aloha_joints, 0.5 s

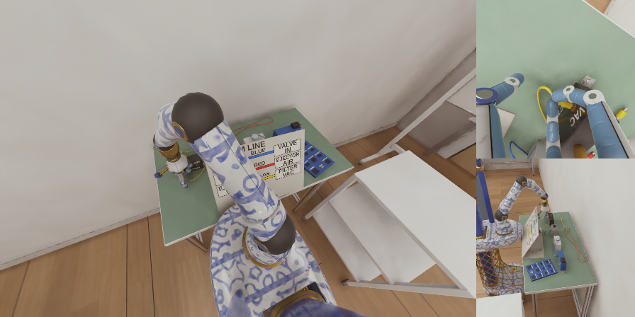R joints -27 35 2 104 -2 40 34, 471 223 45, 2 0 -100, 100 -6 2, 38, tips 0 -63 147, 8 -2 136, -8 -1 136. Torso joints 583. Base. Head -22 54. Camera 7 124 718, 55 -22 -81, -37 -93 0
[-0.478, 0.616, 0.031, 1.813, -0.043, 0.697, 0.592, 0.26, 0.000, -0.063, 0.147, 0.008, -0.002, 0.136, -0.008, -0.001, 0.136, 0.583, 0.000, 0.000, 0.000, -0.384, 0.941]

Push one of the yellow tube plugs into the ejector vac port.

[-0.512, 0.613, -0.007, 1.829, -0.091, 0.606, 0.621, 0.18, 0.000, -0.063, 0.147, 0.000, 0.000, 0.132, 0.000, 0.000, 0.132, 0.583, 0.000, 0.000, 0.000, -0.383, 0.940]
